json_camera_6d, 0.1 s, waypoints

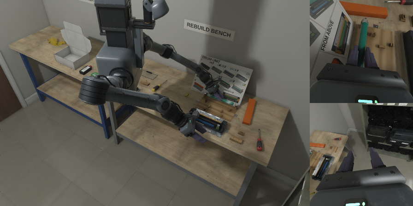R 225 154 1151, 76 55 33, -16 66 -73, 49. L 514 -39 1905, 63 76 14, -56 57 -61, 23. Base. Camera 1316, -2 -74 -67
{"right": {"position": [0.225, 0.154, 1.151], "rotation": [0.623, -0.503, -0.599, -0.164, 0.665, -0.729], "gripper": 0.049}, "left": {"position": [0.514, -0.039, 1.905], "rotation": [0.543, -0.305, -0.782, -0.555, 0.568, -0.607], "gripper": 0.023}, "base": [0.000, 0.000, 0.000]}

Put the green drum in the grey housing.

{"right": {"position": [0.226, 0.154, 1.151], "rotation": [0.623, -0.503, -0.599, -0.164, 0.665, -0.729], "gripper": 0.049}, "left": {"position": [0.498, -0.040, 1.871], "rotation": [0.546, -0.305, -0.780, -0.550, 0.572, -0.609], "gripper": 0.000}, "base": [0.000, 0.000, 0.000]}
